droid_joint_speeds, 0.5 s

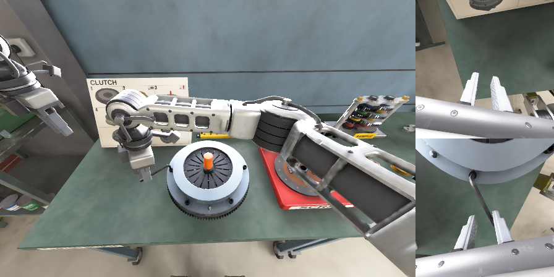R joints 79 -14 -84 76 -97 88 152, 336 180 139, -9 13 -99, -89 -46 2, 30. L joints 85 73 -72 95 -90 104 1, 419 418 233, 0 0 -100, -34 -94 0, 24. Torso joints 471. Base. Head 0 45. Camera 121 -1 496, 71 0 -71, 0 -100 0

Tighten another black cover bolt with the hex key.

[0.01, 0.04, 0.00, 0.08, 0.07, 0.05, -0.33, 0.75, 0.00, 0.00, 0.00, 0.01, 0.00, 0.00, 0.01, 0.78, 0.000, 0.000, 0.000, 0.000, 0.00, 0.00]
